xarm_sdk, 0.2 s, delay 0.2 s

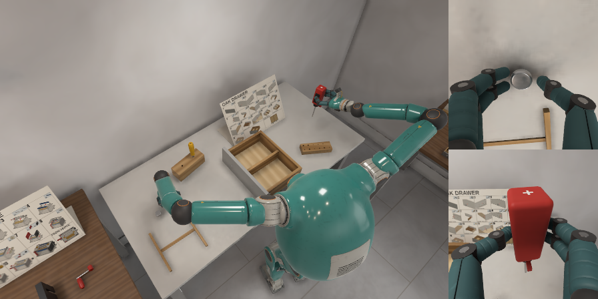R 547 -327 336, 92 25 -31, 27 -96 3, 34, tips 0 -21 142, 12 30 148, -12 31 148. L 420 587 29, -1 1 -100, 2 -100 -1, 38, tips 0 28 146, 12 -27 146, -12 -27 147. Base. Camera -333 560 1403, 56 -21 -80, -38 -93 -2
right.set_servo_cartesian([547.3, -326.8, 335.5, 173.9, -72.0, 21.7])
right.set_gripper_position(232)
right.move_thumb(0.0, -21.0, 141.7)
right.move_index(11.5, 30.4, 147.8)
right.move_middle(-11.5, 30.6, 148.0)
left.set_servo_cartesian([420.1, 586.9, 29.1, -179.6, 0.7, 1.0])
left.set_gripper_position(257)
left.move_thumb(0.0, 28.3, 145.5)
left.move_index(11.5, -27.1, 146.4)
left.move_middle(-11.5, -27.0, 146.5)
base.move(0.0, 0.0, 0.0)

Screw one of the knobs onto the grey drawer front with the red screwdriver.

right.set_servo_cartesian([547.1, -326.6, 336.4, 173.7, -72.1, 21.9])
right.set_gripper_position(131)
right.move_thumb(0.0, 18.2, 115.2)
right.move_index(11.5, -9.5, 130.9)
right.move_middle(-11.5, -9.3, 132.6)
left.set_servo_cartesian([420.4, 588.1, 27.9, -179.6, 0.7, 1.0])
left.set_gripper_position(270)
left.move_thumb(0.0, 29.3, 145.5)
left.move_index(11.5, -28.3, 146.5)
left.move_middle(-11.5, -28.2, 146.6)
base.move(-0.1, -0.1, 0.0)
